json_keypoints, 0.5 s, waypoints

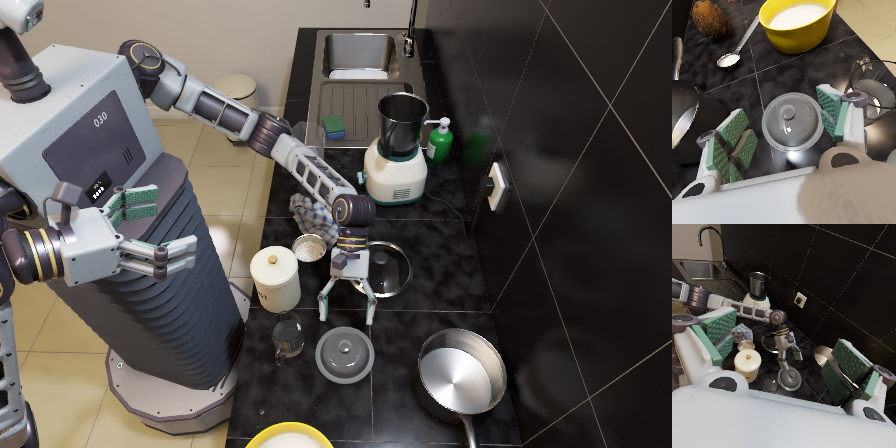R 433 -191 497, 52 78 -36, 83 -55 1, 112. L 661 -70 122, 15 -74 -66, -98 -20 0, 87. Camera 771 -491 959, -19 61 -77, 96 29 -1
{"right": {"points": [371.1, -284.0, 539.4, 378.4, -154.3, 496.2, 488.2, -227.2, 496.9]}, "left": {"points": [643.0, 18.7, 201.1, 609.0, -80.8, 122.3, 713.7, -59.1, 122.3]}}

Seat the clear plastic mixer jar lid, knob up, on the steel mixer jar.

{"right": {"points": [371.1, -284.2, 539.4, 378.5, -154.5, 496.1, 488.3, -227.5, 497.0]}, "left": {"points": [654.6, -26.5, 154.2, 641.3, -121.4, 75.3, 703.8, -108.6, 75.1]}}
